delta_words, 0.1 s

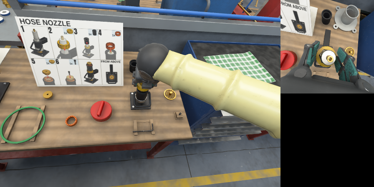R 66 439 347, 2 90 44, 100 -2 -3, 57. Camera 599, 10 84 54, 99 -11 0

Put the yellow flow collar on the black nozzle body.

R down 2 close 10
